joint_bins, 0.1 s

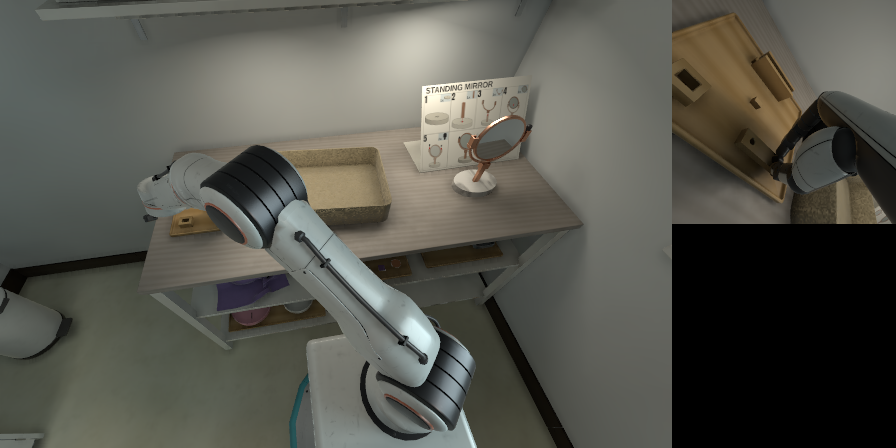R joints -46 46 81 -73 65 58, 638 376 820, 2 -39 -92, 100 -3 4, 0, tips 21 51 177, 23 82 178, 9 62 100, -14 57 89, -30 56 80. Torso joints 468. Base. Camera 14 147 1526, 59 -10 -80, -16 -99 0

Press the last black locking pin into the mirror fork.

128 125 129 130 128 126 0 128 128 128 128 128 128 128 128 126 127 128 127 127 128 127 128 128 128 128
